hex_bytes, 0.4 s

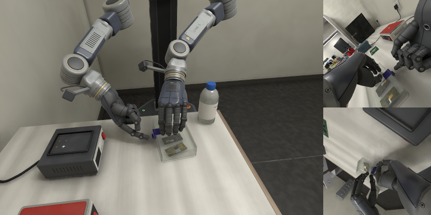R -51 326 402, 99 7 -11, -9 98 -16, 0, tips 33 78 94, 29 109 122, 5 40 64, -10 37 59, -22 38 55. L 1 356 381, -6 93 -35, 12 36 93, 6, tips 16 -39 123, 21 -60 125, 4 -60 125, -12 -60 122, -28 -62 109. Camera 410, -2 59 81, 100 3 0

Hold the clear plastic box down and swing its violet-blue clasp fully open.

7B086C897800800800FFF8008008008008008008008008008008008008008008007FE8008008008008008F28007F47FF800800800800800800800800800800800800
